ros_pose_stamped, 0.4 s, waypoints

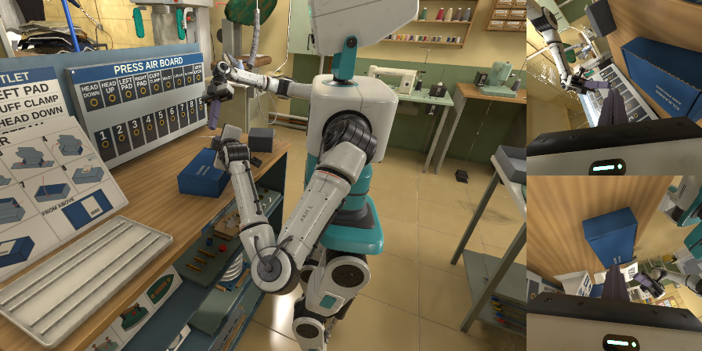R 503 -125 169, -8 76 -65, -90 22 36, 0. L 439 -6 167, 47 -85 -21, 23 35 -91, 0. Base. Camera 142 832 525, 14 -86 -49, -98 -18 3
right_pose: {position: {x: 0.5027, y: -0.1252, z: 0.1693}, orientation: {x: -0.501, y: 0.757, z: 0.371, w: 0.196}}
right_gripper: {position: 0.0000}
left_pose: {position: {x: 0.4389, y: -0.0061, z: 0.1675}, orientation: {x: -0.049, y: 0.776, z: -0.568, w: 0.270}}
left_gripper: {position: 0.0002}
base: {forward: 0.0000, left: 0.0000, turn_left: 0.000}

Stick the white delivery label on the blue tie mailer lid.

right_pose: {position: {x: 0.5124, y: -0.1135, z: 0.1522}, orientation: {x: -0.638, y: 0.697, z: 0.249, w: 0.212}}
left_pose: {position: {x: 0.4332, y: -0.0083, z: 0.1564}, orientation: {x: -0.182, y: 0.756, z: -0.605, w: 0.169}}
base: {forward: 0.0000, left: -0.0001, turn_left: 0.000}
